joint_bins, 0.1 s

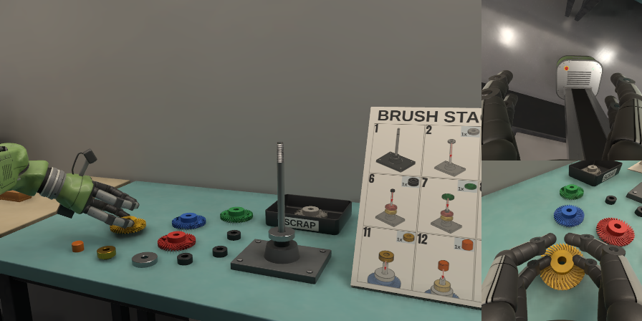R joints -21 18 26 39 91 94 -26, 648 -209 46, 43 -75 -50, -87 -49 0, 10, tips 18 -14 144, 18 11 143, -18 22 146, -18 -22 146. L joints -4 -61 95 84 105 164 -160, 346 178 166, 0 0 -100, 0 -100 0, 126, tips 18 74 147, 18 -74 147, -18 -74 147, -18 74 147. Torso joints 739. Base. Camera -233 -551 360, 97 11 -23, 11 -99 -4

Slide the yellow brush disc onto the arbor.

130 120 138 136 127 135 117 19 128 128 128 128 128 128 128 128 128 128 128 128 128 128 128 128 128 128 128 255 128 128 128 128 128 128 128 128 128 128 128 128 128 128 128 128
